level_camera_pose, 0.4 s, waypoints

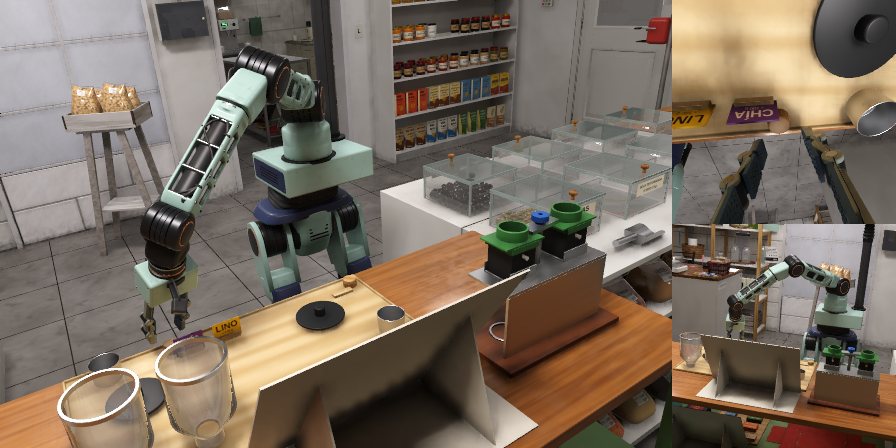R -385 582 864, -30 90 31, -72 0 -70, 50. Base. Camera 647, -3 41 91, 100 8 0
R404645466470590531428500430050 B500500500

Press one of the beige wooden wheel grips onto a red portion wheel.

R405647465470590530428499430050
